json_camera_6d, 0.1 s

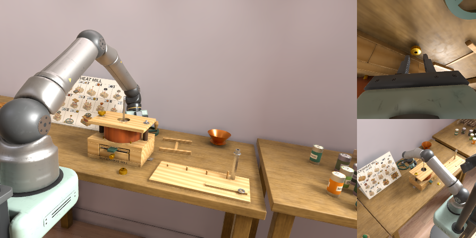R -191 81 1205, 15 99 -7, 83 -8 55, 36. Base. Camera 499, 10 -95 -30
{"arm": {"position": [-0.191, 0.081, 1.205], "rotation": [-0.532, 0.142, 0.835, 0.834, -0.084, 0.546], "gripper": 0.036}, "base": [0.000, 0.000, 0.000]}

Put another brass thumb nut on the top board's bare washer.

{"arm": {"position": [-0.193, 0.088, 1.206], "rotation": [-0.524, 0.141, 0.840, 0.840, -0.075, 0.537], "gripper": 0.036}, "base": [0.000, 0.000, 0.000]}
